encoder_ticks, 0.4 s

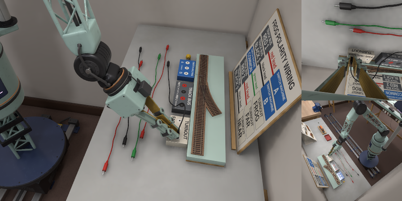R joints -19 45 119 -23 -27 9, 841 350 916, 55 38 -75, -58 82 0, 10. Torso joints 157. Base. Camera 1155 -53 1595, -49 48 -73, 70 72 0
1828,2565,3401,1783,1740,2148,10,157,0,0,2048

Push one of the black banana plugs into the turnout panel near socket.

1828,2563,3397,1773,1751,2158,24,157,0,0,2048
